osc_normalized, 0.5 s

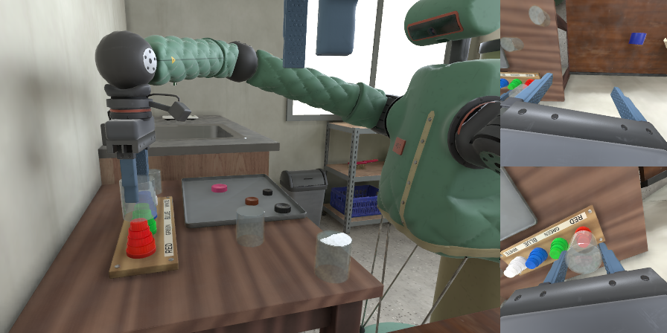R 780 255 134, -1 0 -100, 0 100 0, 57. L 559 522 334, 0 0 -100, 0 100 0, 110. Camera 622 775 301, -7 -97 -24, -100 6 1

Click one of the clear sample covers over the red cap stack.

[0.013, -0.007, -0.037, 0.000, 0.000, 0.000, 0.22, 0.000, 0.000, 0.000, 0.000, 0.000, 0.000, -1.00]
